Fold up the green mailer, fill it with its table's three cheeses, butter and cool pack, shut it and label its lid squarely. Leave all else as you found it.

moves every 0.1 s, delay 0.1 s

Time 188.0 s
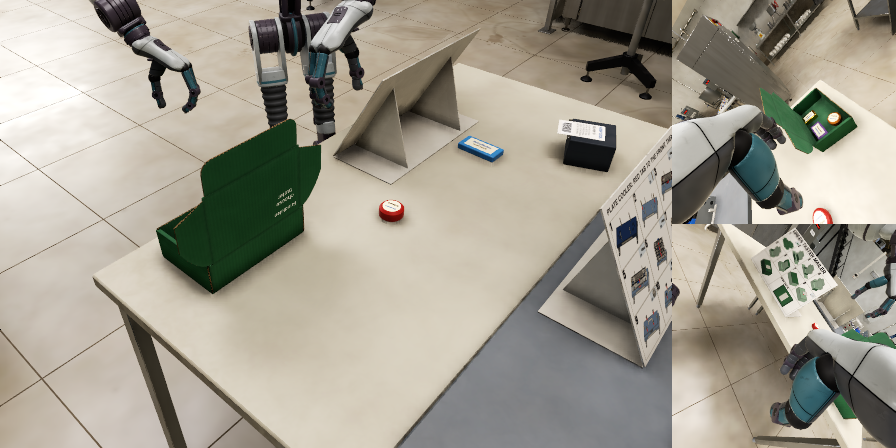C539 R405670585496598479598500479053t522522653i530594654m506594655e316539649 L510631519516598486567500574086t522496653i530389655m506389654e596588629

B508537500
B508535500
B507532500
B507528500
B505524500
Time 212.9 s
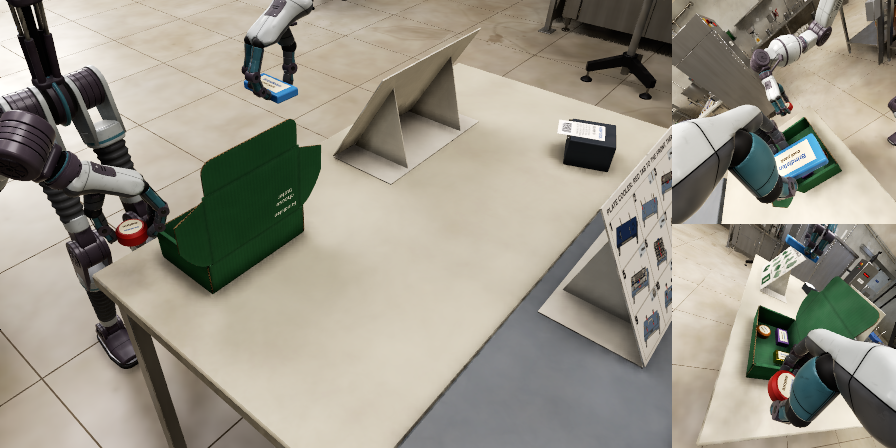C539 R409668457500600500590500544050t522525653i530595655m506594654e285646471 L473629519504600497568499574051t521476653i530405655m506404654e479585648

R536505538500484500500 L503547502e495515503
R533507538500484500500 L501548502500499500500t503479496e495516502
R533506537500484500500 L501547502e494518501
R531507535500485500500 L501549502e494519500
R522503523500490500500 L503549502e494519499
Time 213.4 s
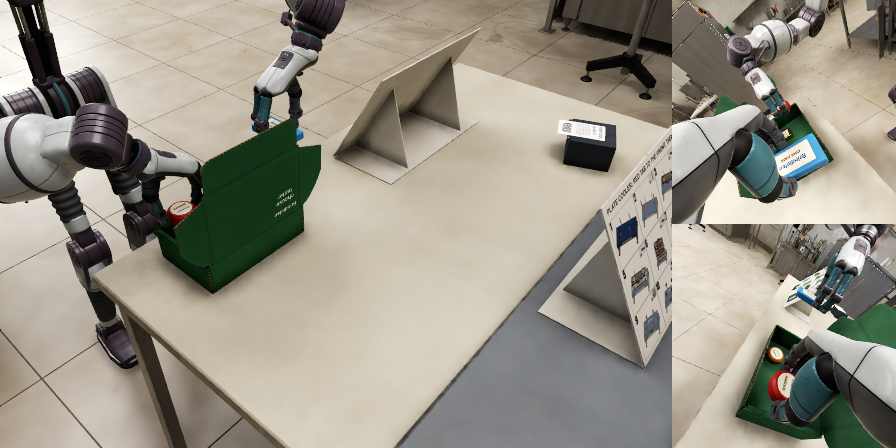C539 R430672478499600500571501570050t522525653i530595655m506594654e310647474 L474657520504600497567500574051t522476653i530405655m506404654e476596648

R508501509 L503545502e494517498
L501529501e496511499
R498499499
hold
hold
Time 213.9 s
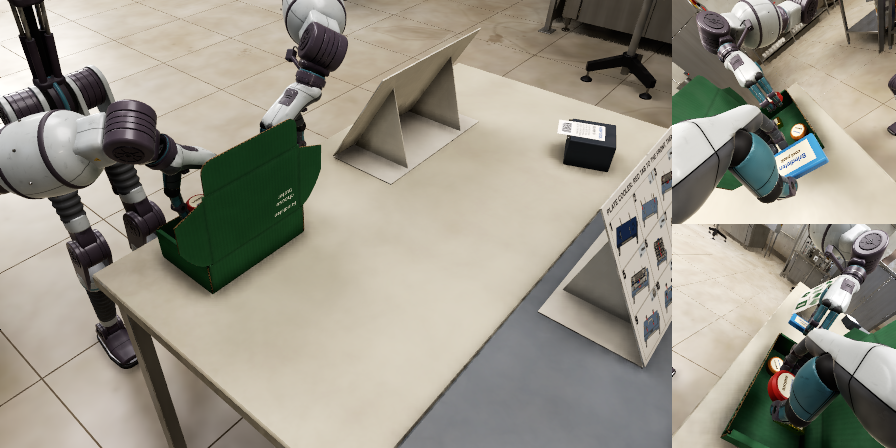C539 R434673482500600500567501574050t522525653i530595655m506594654e313647475 L475672520504600497567500574051t522476653i530405655m506404654e474601648

hold
hold
R500499500
R501497500 L501497500
hold
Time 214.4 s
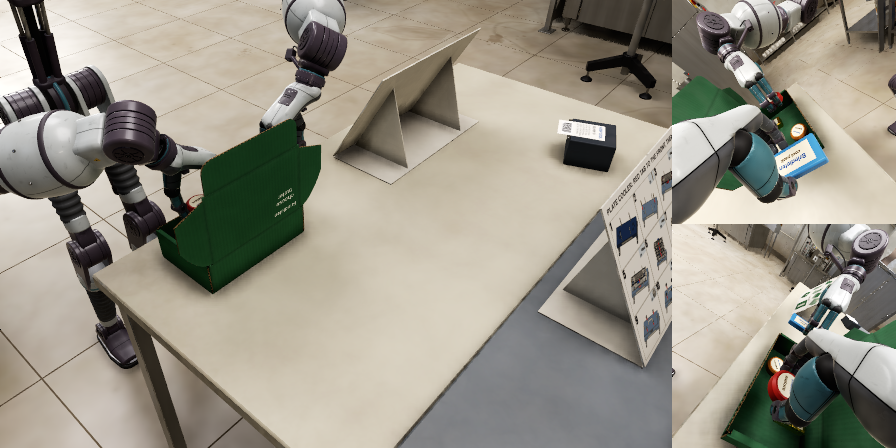C539 R434673482500600500567501574050t522525653i530595655m506594654e313647475 L475672520504600497567500574051t522476653i530405655m506404654e474601648

hold
hold
hold
R502518499
R503536498
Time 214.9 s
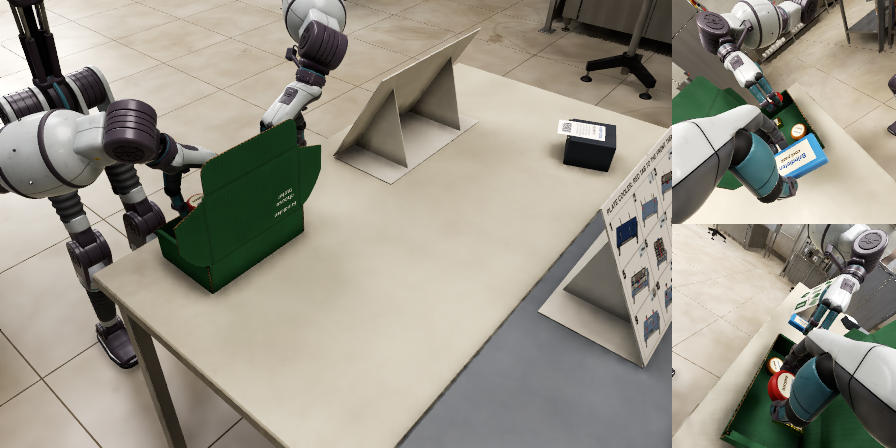C539 R435673482500600500567500574050t522525653i530595655m506594654e314647475 L475672520504600497567500574051t522476653i530405655m506404654e474601648

R501548499
R500544500500500499500
R498537501
R497527502t501515497i499490498m500494498 Lt501479496
R498513501t500505500i500496500m500498500
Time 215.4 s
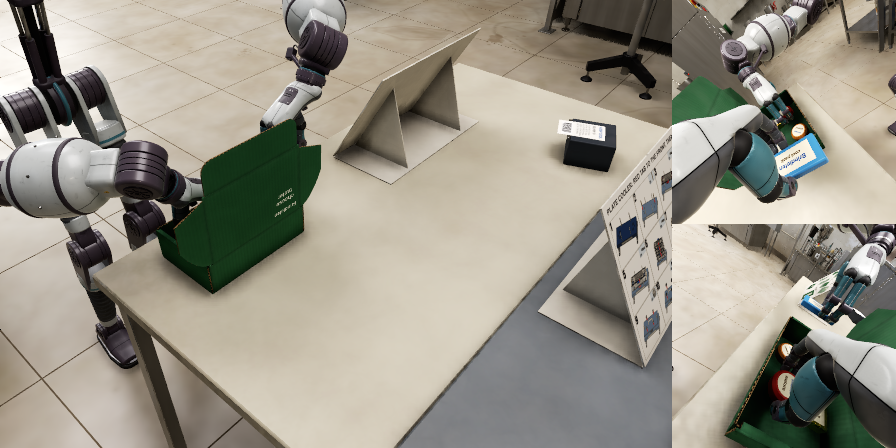C539 R435694481500600500567500574050t522525653i530595655m506594654e311652480 L475672520504600497567500574051t522476653i530405655m506404654e474601648

R499503501t500499500i500501500m500501500
hold
R500497500i500501500m500501500
R500490500t500500499i500501500m500501500
R500480500t500498500i500503500m500503500
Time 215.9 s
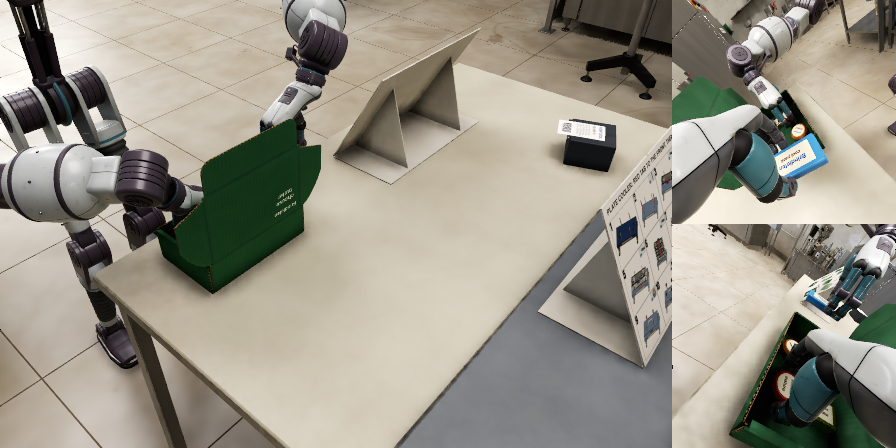C539 R434696482500600500567500574054t522522653i530597655m505596654e311652480 L475672520504600497567500574051t521476653i530405655m506404654e474601648

R502467498t500496500i500505500m500505500
R501460497t500495500i500503500m500503500 L499500497
R496458492i500500499 L492501485
R487463488i500498500 L484501471
R476472482t499499500 L479501463
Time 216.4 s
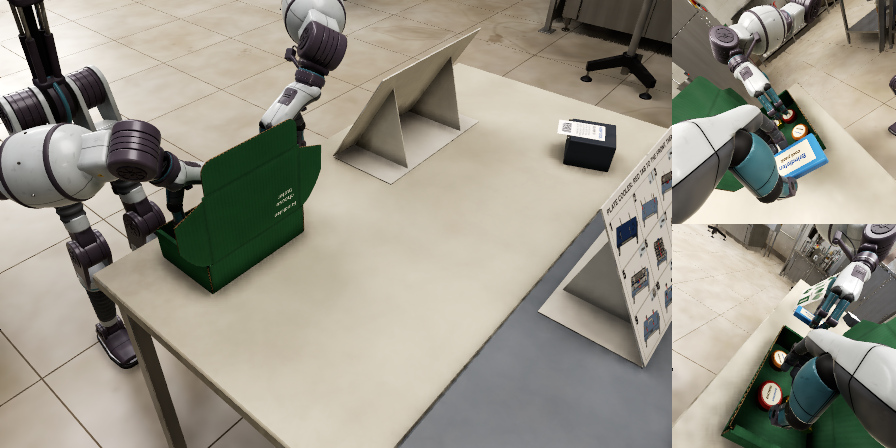C539 R434679480501600499567500574062t522518653i530600655m505600654e312648476 L474672518504600496567500574051t521476653i530405655m506404654e474601646

R471478479e479495489 L479500461e501505468
R479488486 L479501462e501504467
R492495496 L479504465e499506468
L483512469e496510471
L487521474e494512475
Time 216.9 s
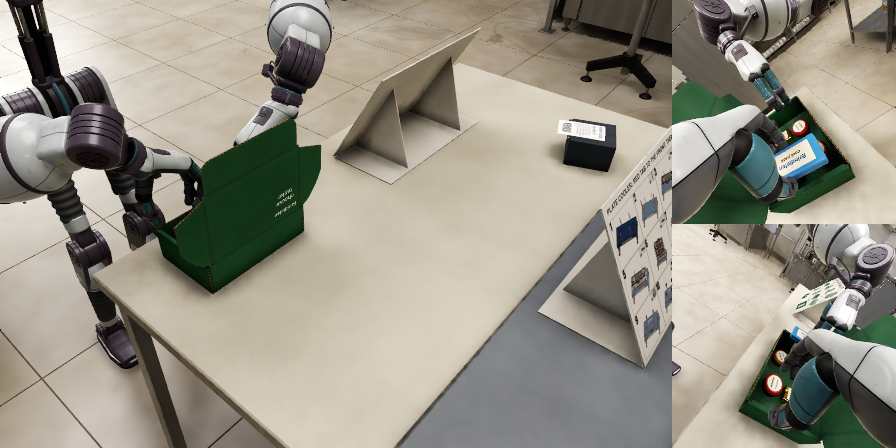C539 R424670474501600500567500574062t521517653i530599655m505600654e304646471 L463673500504600497567500574051t521476653i530405655m506404654e474605629

L492532484e492515483
L497537494e491517491
L501532499e493514497
L501524501t501484497i500511498m500505499
Lt500495500i500504500m500502500
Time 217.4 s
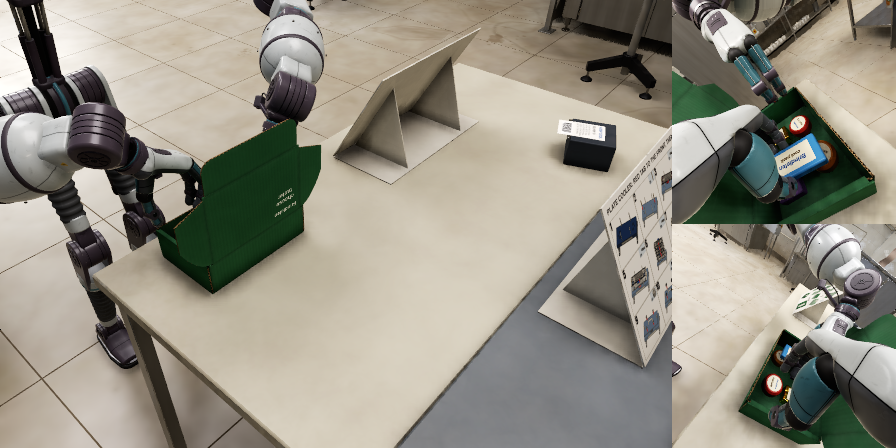C539 R424670474500600500567500574062t521517653i530599655m505600654e305645471 L459688492504600497567500574051t521476653i530405655m506404654e470612620

L500502500t500501500i500499500m500499500
hold
L499499500i500499500m500499500
R500501500 L500490500t500500499i500499500m500499500
L501479501t500502500i500497500m500497500
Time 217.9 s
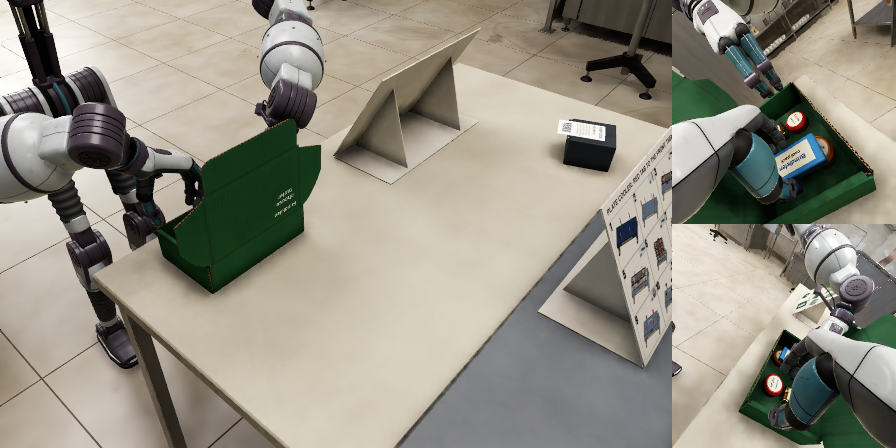C539 R424670474500600500567500574062t521517653i530599655m505600654e305646471 L459690492504600497567500574055t521478653i530404655m506402654e470613620

L502467507t500505500i500496500m500496500
L505461516t500506500i500498500m500497500
L511464528t500504500m500499500e510479530
L515474535m500502500
L512487526
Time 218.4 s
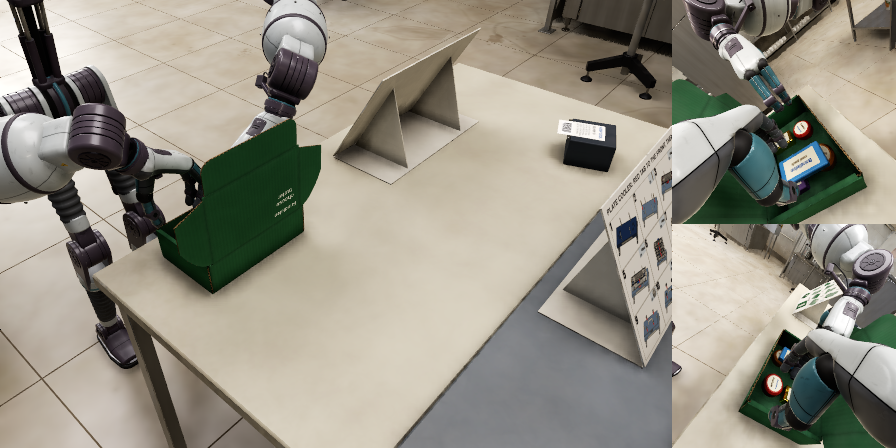C539 R424670474500600500567500574062t521517653i530599655m505600654e305646471 L463674500505600496567500574063t521483653i530400655m506399654e474604632

L505495510
L500500500
hold
hold
hold
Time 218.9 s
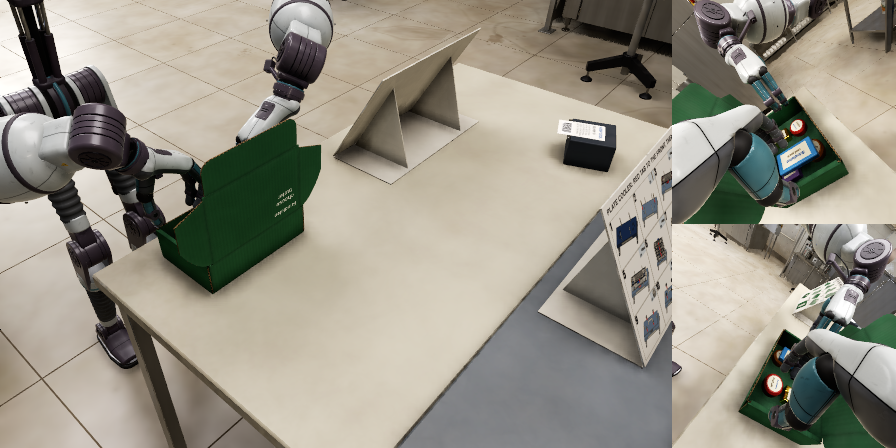C539 R424670474500600500567500574062t521517653i530599655m505600654e305646471 L465672504504600497567500574063t521484653i530401655m506400654e474604634

R500499501
L500500501
hold
R499500500
hold
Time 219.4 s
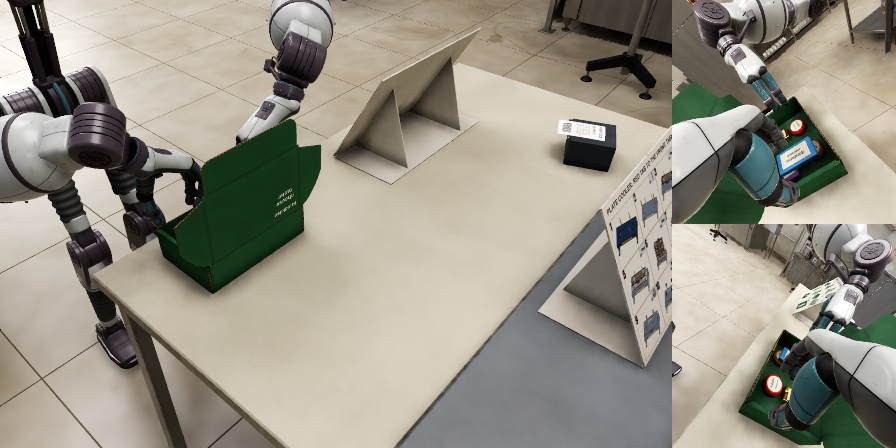C539 R424670474500600500567500574062t521517653i530599655m505600654e304646471 L465672505504600497567500574063t521484653i530401655m506400654e474604634

hold
R500484496505507501500t500504500i500496500m500497500 L494500500499490500500t500496500i500504500m500503500
R500469492509513501500t500507500i500493500m500493500 L488501500497481501500t500493500i500507500m500507500
R500462488513518501500t500510500i500490500m500490500 L484501501496476501500t500490500i500510500m500510500
R500467489515520501500t500511500i500489500m500489500 L483501501496476501500t500490500i500506500m500505500
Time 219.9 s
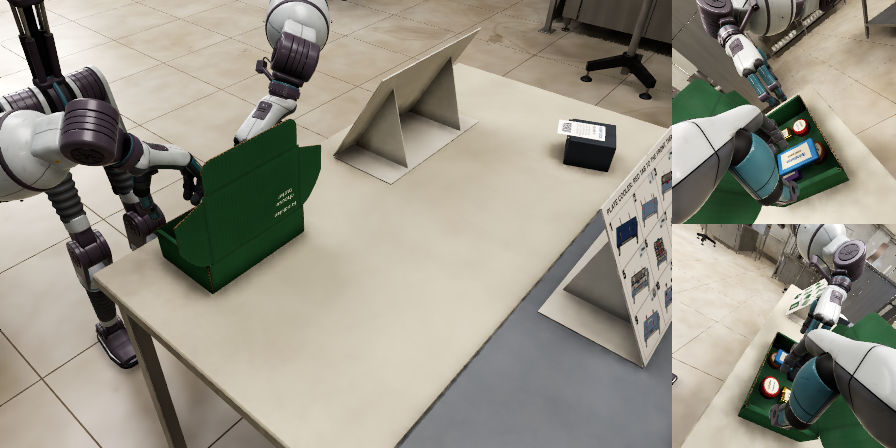C539 R424662472500600508575495566053t521521653i530594655m505595654e304645470 L462672505504600495554502584053t521479653i530406655m506405654e474604640

R501470487516521501500t500510500i500494500m500490500 L483501501497476501500t500497500i500506500m500505500
R502471485516522501500t500502500i500495500m500495500 L483501500496476501500t500497500m500504500
R502472483515522502500t500502500i500497500m500497500 L483502500496476500500t500499500m500501500
R502473482515521502500t500499500 L483502500496476500500t501492499i500506499m500503500
R503473480515521501500t501507499i500495499m500497500 L483501499496476500500t500499500i500500499m500501500
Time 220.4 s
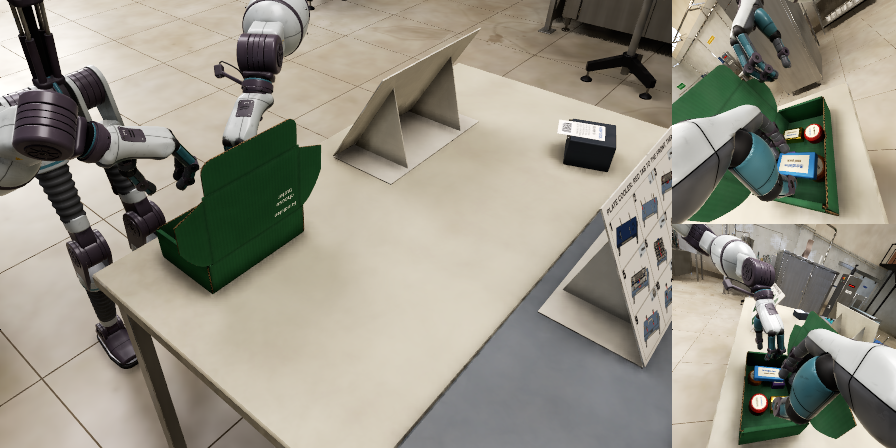C539 R424647466505595532593483533034t521530653i530584655m505584654e302646471 L455673505505600493517506598039t521472653i530413655m506412654e472608647

R504476478516522501500t500501500i500499500m500499500 L483502500496476501500i500499500e486525503
R505478477515522501500t500502500i500498500m500499500 L483502500497476500500
R506479476515521501500t499499501i500502500m500501500 L484501500497475500500t500501500
R508479476515521501500 L484502499497475500500
R510480477515522501500 L484502499497475500500
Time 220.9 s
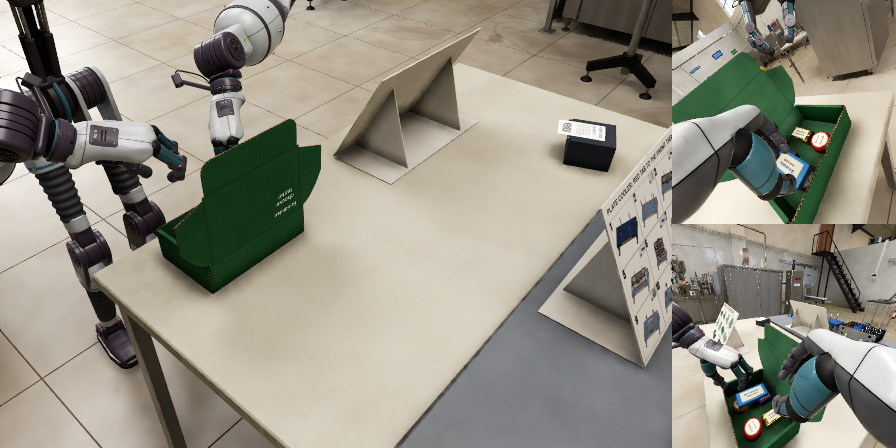C539 R427634456520583553598481492028t522533653i530581655m506582654e300647472 L447673505507599490474512596037t521471653i530413655m506413654e464621648

R513480478515522501500 L484502499497476500500
R515482480515521501500e510505507 L484502500497476500500e480530482
R519484482515521501500e514506509 L484502500497475499500e479530478
R522488485514521501500 L484502500498477499500
R526495494512520501500 L489502500499485500500
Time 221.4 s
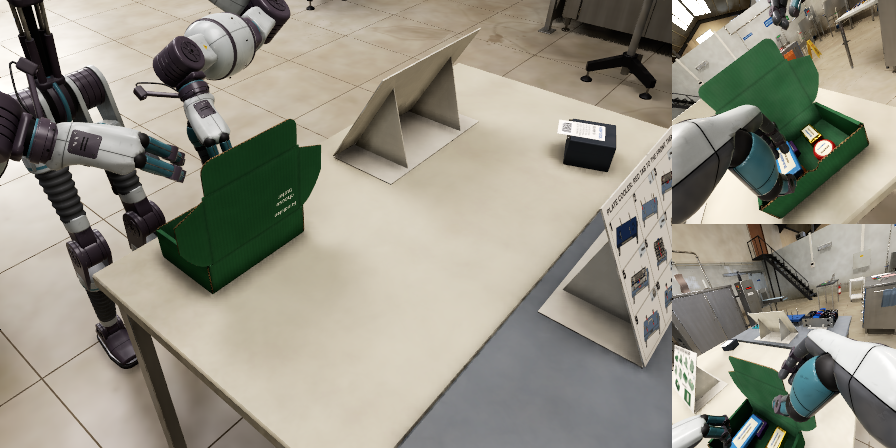C539 R434624445541566563587491452030t521533654i530583654m505583654e304648474 L439673505511599487436517575037t521471653i530413655m506413654e454637641

R527502502510517501500
R519504506506510501500
R509502504 L501501500501500499500
hold
hold
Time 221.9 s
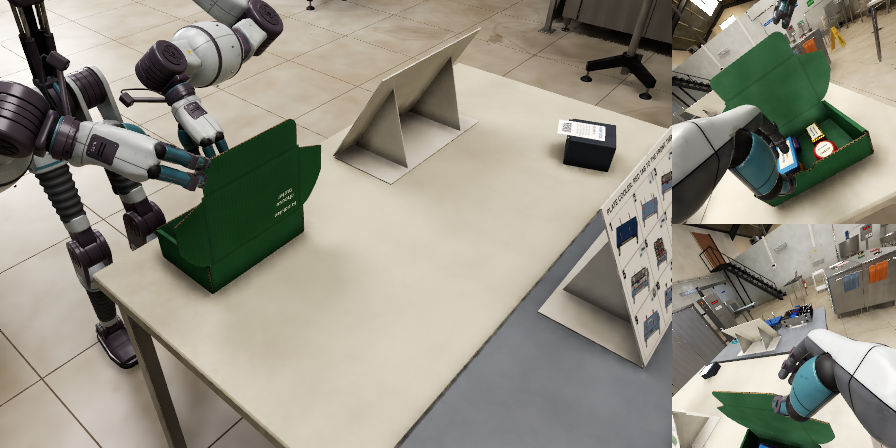C539 R445623444554557561574502433030t521533654i530583654m505583654e311651479 L437674505513598488427518566037t521471653i530413655m506413654e450642637

L499500500
R500500500
hold
R500501499
R500501499
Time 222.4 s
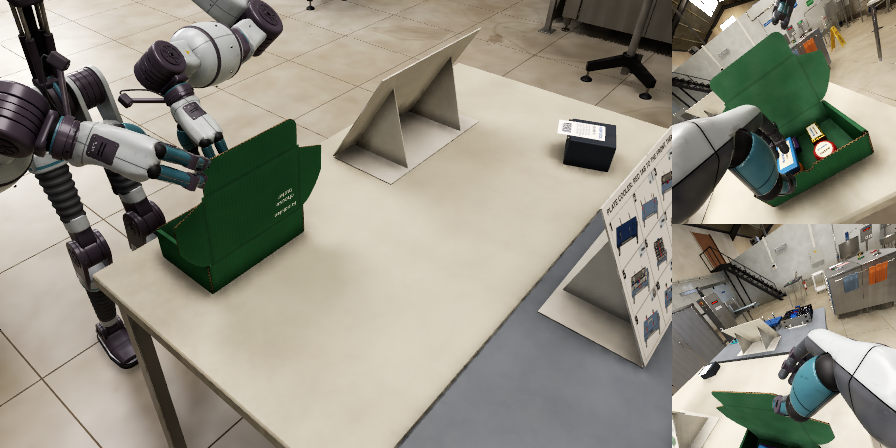C539 R444623444554558561574501433030t521533654i530583654m505583654e310651479 L436674505513598488427517566037t521471653i530413655m506413654e450642637

hold
hold
hold
R506509509501500500500t500501500i500499500m500499500 L499516500t500497500i500503500m500503500
R511518518501501501500t500503500m500498500 L498531499t500496500m500501500
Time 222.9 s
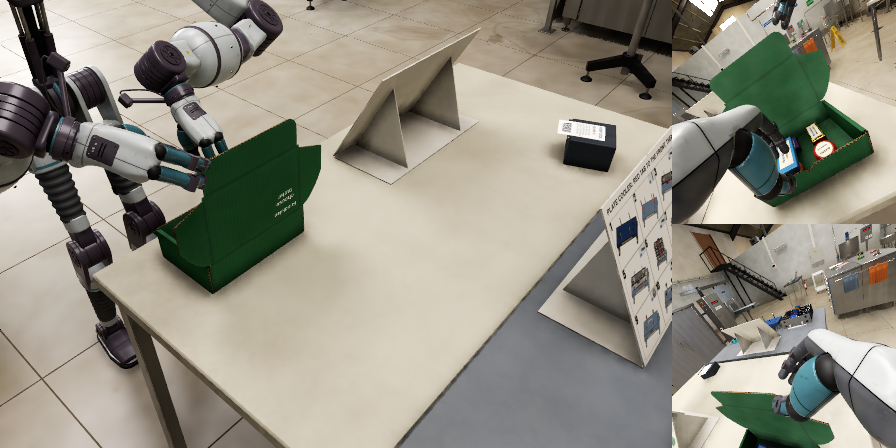C539 R445624444554557561574501433030t521533654i530583654m505583654e311652480 L436675505513598488427518566036t521470653i530414655m506414654e449642637

R514522521t500506500i500496500m500495500 L497538500t501487497i500508498m500504498e491509506
R512514516t500506500i500496500m500495500 L500529499t500499500i500502500m500502500
R508507509t500506500i500496500m500495500 L500517500t500498501i500503501m500504501
R503505503t500505500i500495500m500495500 Lm500503501
R500500500501500500500t500505500m500495500 Lt500498500i500505500m500505500
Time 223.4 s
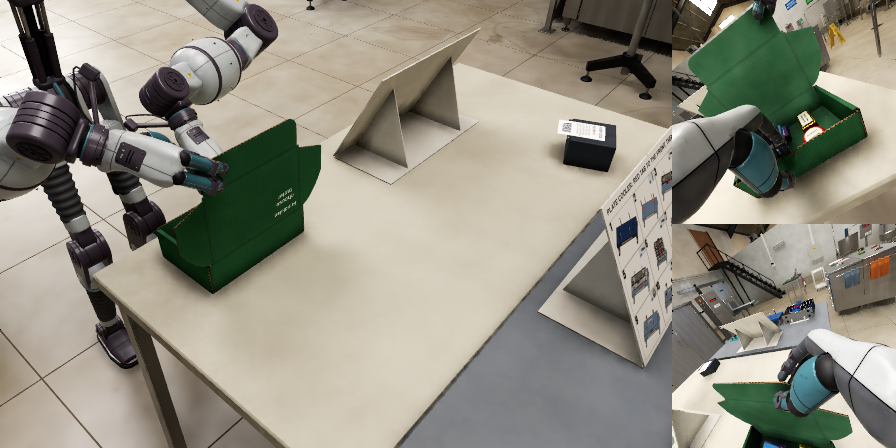C539 R450631451554558561574503432015t521541654i530577655m506576655e312655485 L436688505513598489427517566025t522464653i530420655m506419655e446645639

Rt500505500i500495500m500495500 Lt500495500i500507500m500505500
Rt500505500i500495500m500495500 Li500506500m500505500
Rt500505500i500495500m500495500 Lt500496500i500506500m500505500
Rt500505500i500495500m500495500 Lt500496500i500507500m500505500
Rt500505500i500495500m500495500 Lt499496500i500507500m500505500
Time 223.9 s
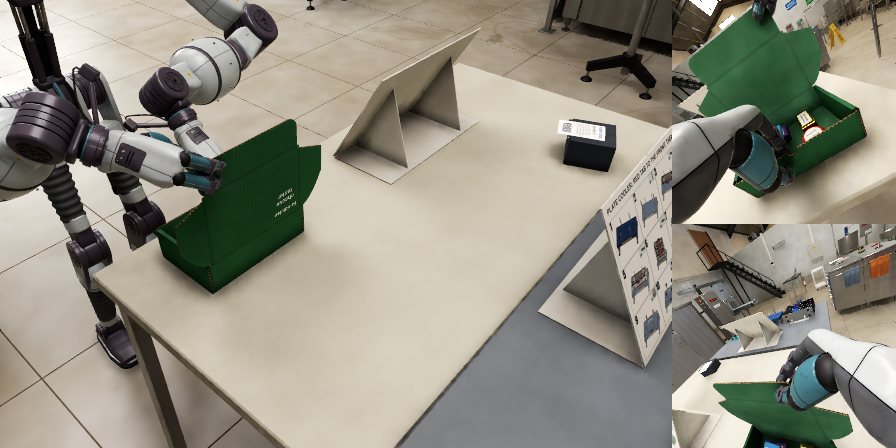C539 R450631451554557562574503432001t521548654i530570655m505569655e313655485 L435688505513598488427517566011t522459653i530428655m506427655e446645639

Rt500500499i500495500m500500499 Lt499496500i500502499m500505500
Rt501513495i500493497m501495497 L500501500t500495500m500505500
Rt502524490i500487494m501492496 Lt500495500m500501500
R499500500498500498500t504533486i499483491m501489495 Lt500495500
R495500503490500489500 Li500501500m500502499
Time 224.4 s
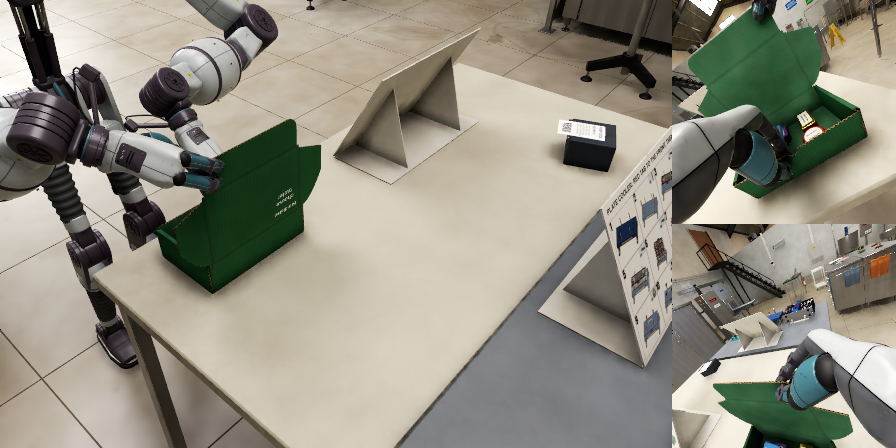C539 R450631451555557561574502432000t522550653i530567654m506567654e312655485 L436688505513598488427517566002t521452653i530430655m506430655e446645639

R491501507481500478500i499482492 Lt501491497i500507498m500505498
R488505511476499472500t504529487 Lt502481492i499514495m500509496
R489507511476499471500t503529487i500480491 Lt503472487i499519492m501512495
R492510508480500475500e468514521
R495512505483500479500i500477490m500493496e467504504 Li499519492m501512495
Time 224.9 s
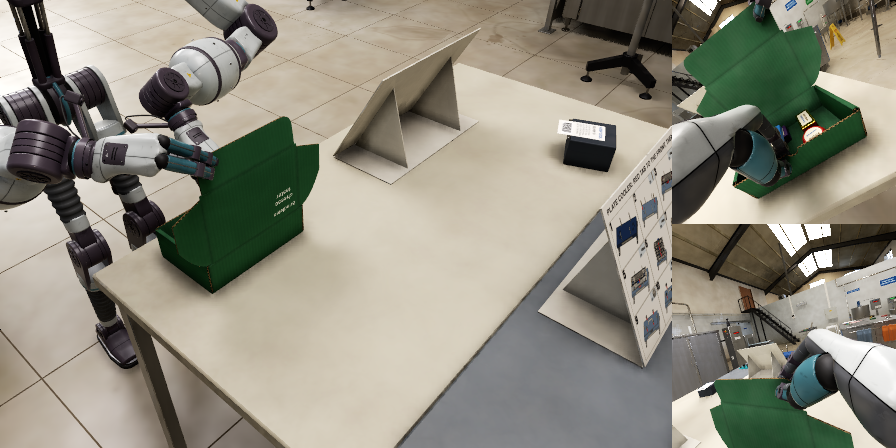C539 R447632454575551542565452441000t523552653i528571655m506565654e301664496 L435688505513598488427517566000t522449652i530432654m506432655e446645639

R496513504485500481500t501527488i502475489e471500497
R497515503486500483500e487506510
R498516503487500484500t497524489i502472488m501493497e508516531
R501515504487499484500t492522490i496474490m501494498
R501517504486499484500t496524489i497474490m501493497
